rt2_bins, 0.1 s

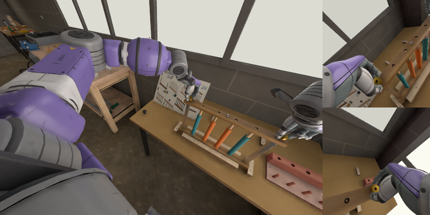R 534 -190 312, 0 1 -100, 71 -70 -1, 23, tips 15 28 125, 23 66 125, 6 67 126, -10 40 66. L 532 190 311, -1 1 -100, -94 33 1, 21, tips 16 -29 124, 23 -64 124, 6 -65 124, -10 -42 57. Base. Head 37 44. Camera 86 49 666, 58 43 -70, 60 -80 0

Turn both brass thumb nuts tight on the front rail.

0 128 128 128 129 128 99 206 128 128 128 128 128 128 128 127 128 128 128 128 128 128 128 128 128 99 239 128 128 128 128 128 128 128 128 128 128 128 128 128 128 128 128 128
